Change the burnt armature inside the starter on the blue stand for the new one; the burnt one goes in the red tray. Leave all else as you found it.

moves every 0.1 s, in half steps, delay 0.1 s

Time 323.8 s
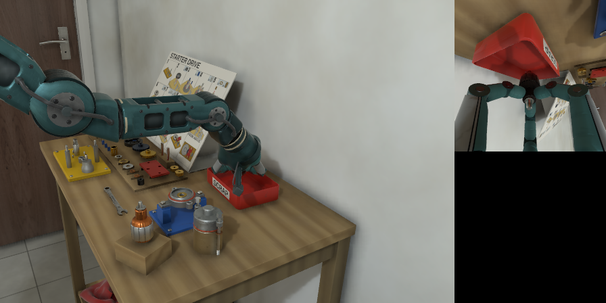C523 R507601477503564576414462535016t500482635i513508636m487507636e435543405

R500514500t500507496i491497495m509497493
R500504500t500502499i497499499m503499498
Rt500499500i501500500m499500500
Rt500498500m499501500
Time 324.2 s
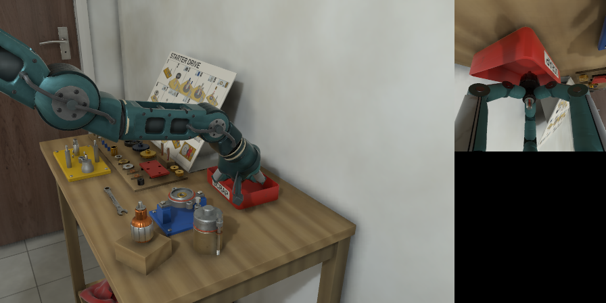C523 R507605477503564577414462535016t500482636i514508636m487507636e436541406

Ri501501500m499501500
R498500501
Rt500499499i501501499m498501500
R498498501500498500500t500498499i501501499m497502500
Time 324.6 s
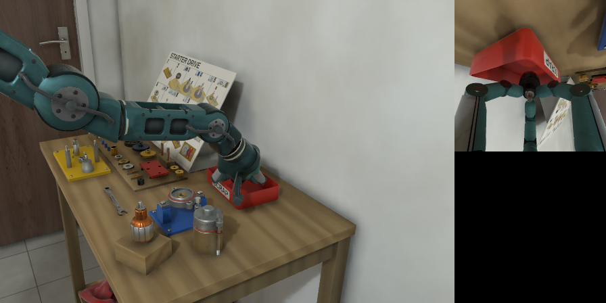C523 R507605477503564577414462535021t500479636i516509637m486508636e436541406

R499502498t500499500i503502499m496502500
Ri502501500
Rt500499501i503502500m496502500
R500500497t500498501i503502501
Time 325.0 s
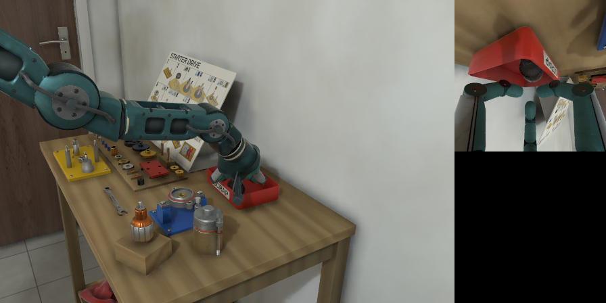C523 R506605477502564577414462534025t500478636i518510636m482510636e436541406

Rm497502500
hold
Rt500498500i502501500m498501500
Rt500496500i503502500m497502500
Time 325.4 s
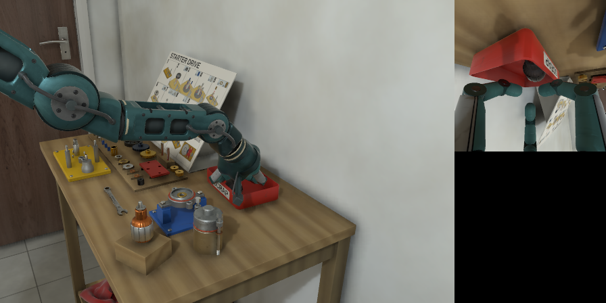C523 R506605476502564577414462534031t500476637i521512637m479512636e436541406

hold
hold
hold
hold
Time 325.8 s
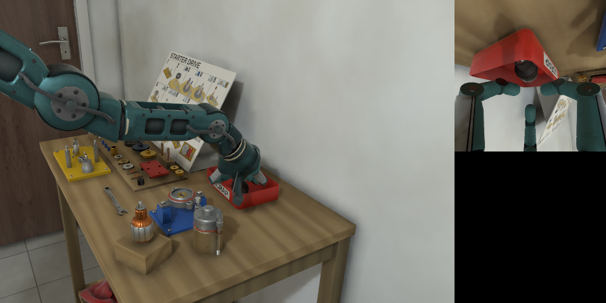C523 R506605476502564577414462534038t500473637i524514637m476514636e436541406

R501464502
R497430497497500500500t500502500i498499500m502499500
R480426473490494498500t500504499i497498498m503498499
R459446448480488496500t500502500i498499500m502499500
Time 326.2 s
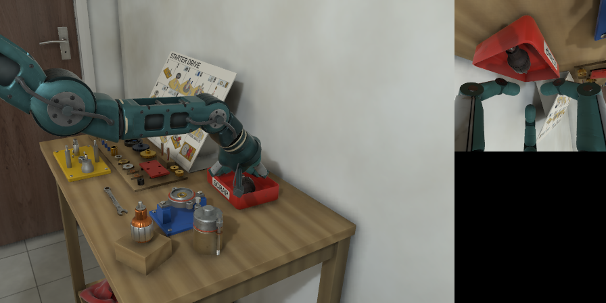C523 R506596476502565576414463535037t500473637i523513637m477513636e432546404

R446466430472484495500
R441482424468480493500
R440494420468480493500
R441496421468480493500
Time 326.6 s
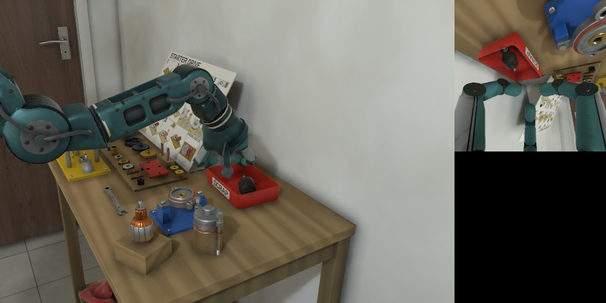C523 R496590463499577563409472532034t500475636i522513637m478513636e425553399

R438496421468480493500
R438494421466480494500
R438496421466480494500
R440496423466478494500
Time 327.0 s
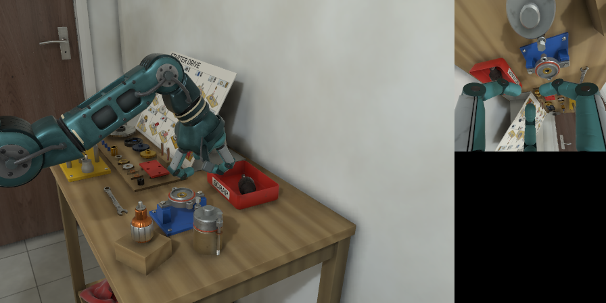C523 R484589445496590544404484525034t500475636i522513637m478513636e416560394

R440496423466478494500
R440496423468480493500
R440496423468482493500
R442496429468482493500
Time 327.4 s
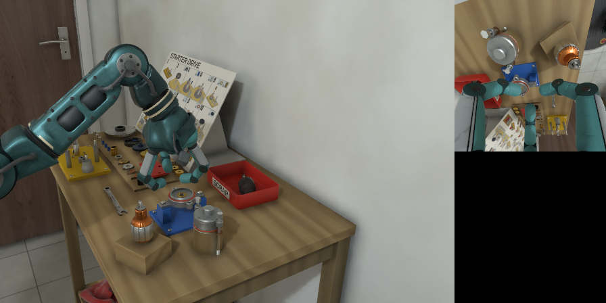C523 R469588426497598518401495512034t500475636i522513637m478513636e404566388

R452498441472484495500
R465500456479488497500
R481500474489494499500
hold
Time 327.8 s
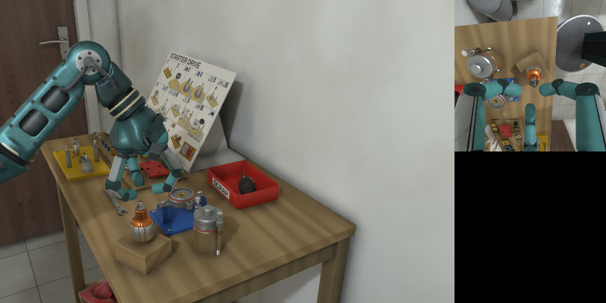C523 R460588414500600501400500503034t500475636i522513637m478513636e397568384

hold
hold
hold
hold
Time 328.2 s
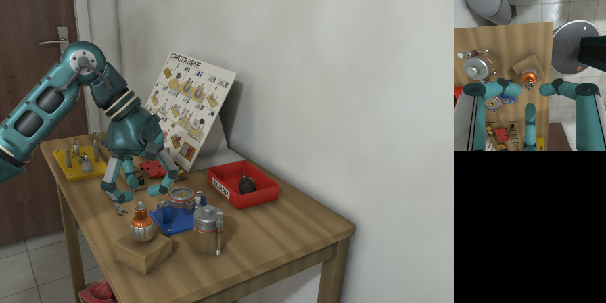C523 R460588414500600500400500502034t500475636i522513637m478513636e397568384

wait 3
R501502502
hold
R500500500
hold
R500504500
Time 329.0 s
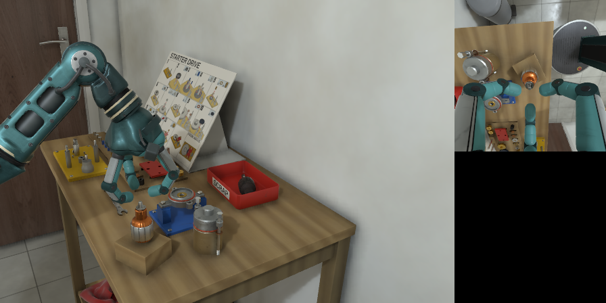C523 R460588414500600500400500502034t500475636i522513637m478513636e397568384

R500526500500498500500
R499548498
R499554498
R500544500
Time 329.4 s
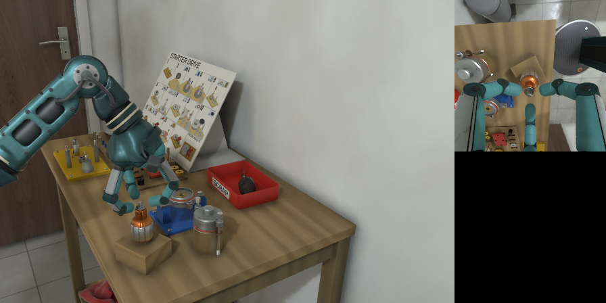C523 R460596414500600500400500501034t500475636i522513637m478513636e394569382

R500526500
R500510500
hold
Rt500502500i497498500m502499500
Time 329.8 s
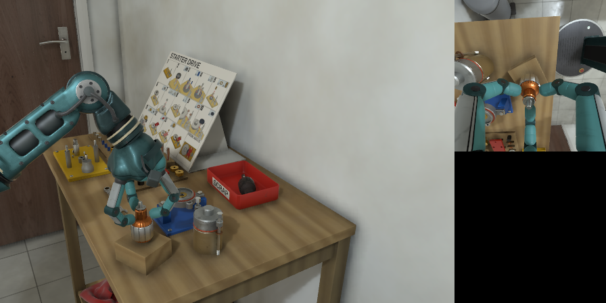C523 R460599414500600500400500502034t500475636i522513637m478513636e392569381

Rt500504500i495497500m504498500
hold
Rt500504500i495497500m504498500
Rt500504500i495497500m504498500
Ri495497500m504498500
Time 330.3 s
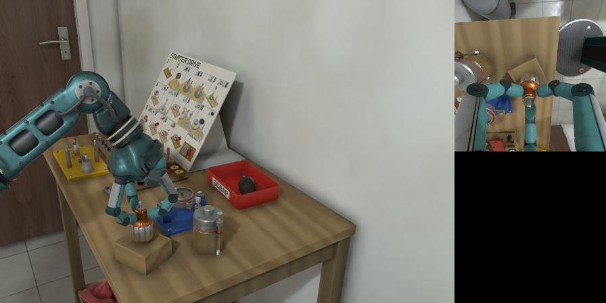C523 R460599414500600500400500502025t500479637i517510637m482511636e392569381

Rt500499500i495497500m504498500
Ri500500499m504498500
Rt500500499i499499499m501500500
R498500501t500505497i494497495m505497496
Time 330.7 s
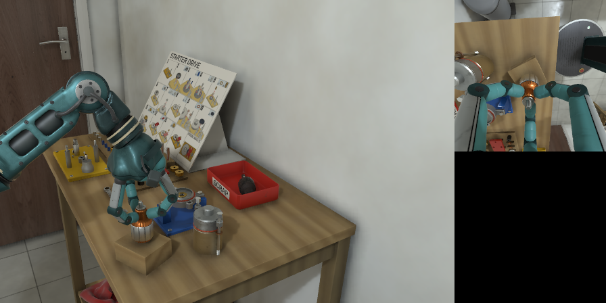C523 R460599414500600500400500502019t500479637i513508637m485508637e392569381

Rt500508496i490494493m508495494
R500500500t500508496i490494493m508495494
hold
hold
R500492500
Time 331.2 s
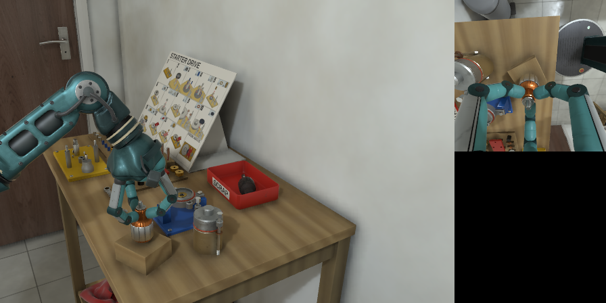C523 R460599414500600500400500502016t500481636i512507636m486508636e392569381

R500482500
R501466502i490495493m508495494
R501454502t500508495i490494493m510494493
R500446500t500509494i489494492m511493491
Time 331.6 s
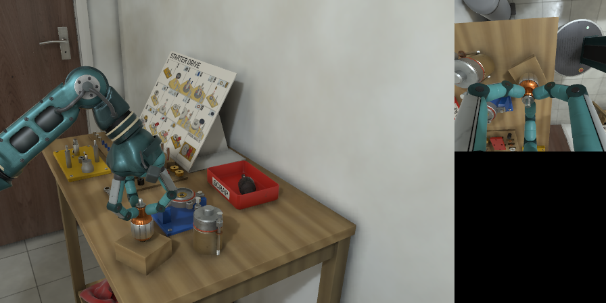C523 R460595414500600500400500502016t500481637i511507636m486508636e394569382

R501444502t500510493m512493490
R507438515
R514438535
R525458563
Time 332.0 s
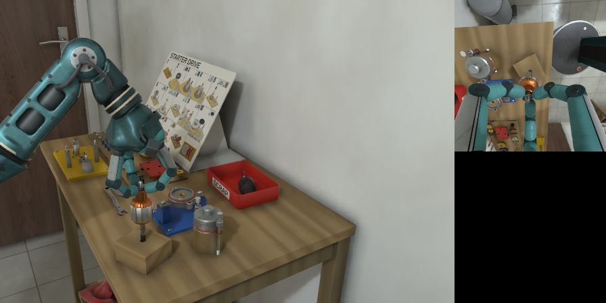C523 R461583416500600500400500502015t500482636i511506636m486508636e402566388

R533486582
R536498592
R536500592
R534498587
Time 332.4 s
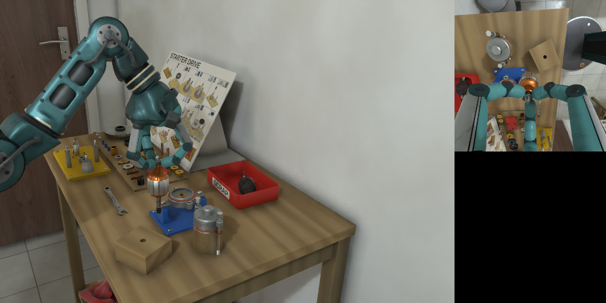C523 R467580430500600500400500502015t500482636i511506636m486508636e409562397

R532498578
R526498562
R519498544
R508498522
